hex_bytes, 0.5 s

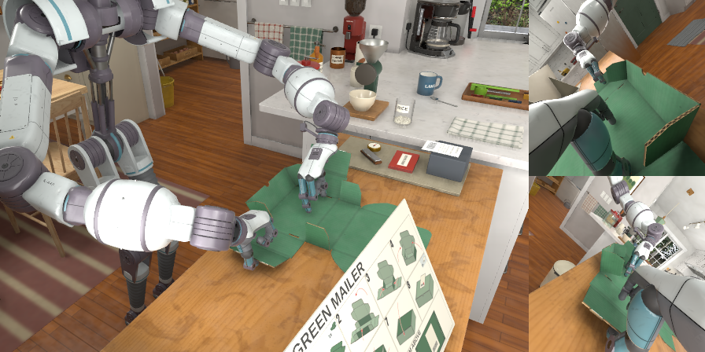R -16 706 786, 28 95 12, 47 -25 85, 36, tips 23 19 141, 23 97 143, 8 54 93. L 139 703 1007, 14 98 -11, 54 2 84, 51, tips 20 -7 153, 20 -104 154, 9 -54 92. Base. Camera 725, -1 52 85, 100 2 0

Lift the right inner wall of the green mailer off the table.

755B3E5226C9807806B1C800800800800800800800800800800800800800800800B31800800800800800800800800800800800800
